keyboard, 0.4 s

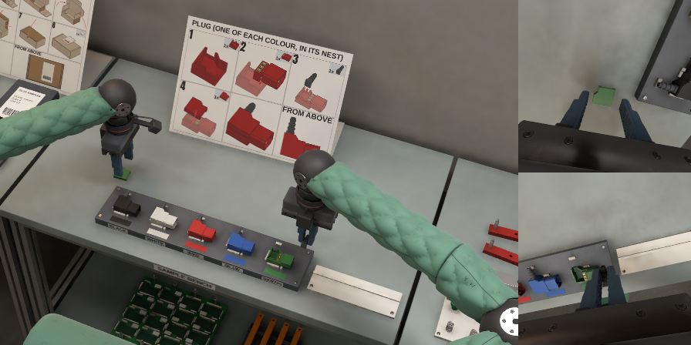R 168 1433 1161, 0 100 -1, 93 -1 -37, 10. L -260 1489 1421, 0 100 0, -31 0 -95, 49. Base. Camera 1532, 3 73 69, 100 -5 0

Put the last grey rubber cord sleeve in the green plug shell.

R> a49 f30 w26 x10 L> a1
